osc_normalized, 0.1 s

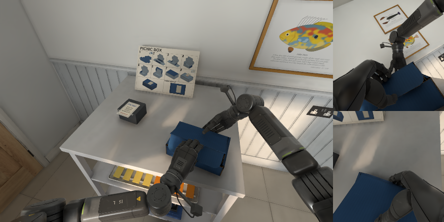R 575 -118 962, -33 71 -62, 76 -19 -62, 96, tips 15 -12 123, 21 106 124, 4 107 125, -12 107 121, -25 98 104. L 436 -74 976, 69 -42 -58, -54 22 -81, 42, tips 14 -17 125, 21 -76 125, 4 -72 124, -13 -71 121, -27 -73 109. Base. Head 6 41. Camera 76 8 1491, 76 7 -65, 10 -100 0

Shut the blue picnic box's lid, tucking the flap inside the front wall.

[0.000, 0.000, 0.000, 0.000, 0.000, 0.000, -1.00, 0.000, 0.000, 0.000, 0.000, 0.000, 0.000, 0.000, 0.000, 0.000, -0.007, -0.002, 0.001, 0.000, 0.000, 0.000, 0.000, 0.000, 0.000, 0.000, 0.000, 0.000, 0.07, 0.000, 0.000, 0.000, 0.000, 0.000, 0.000, 0.000, 0.000, 0.000, 0.000, 0.000, 0.000, 0.000, 0.000, 0.000, 0.000, 0.000, 0.000, 0.000, 0.000]
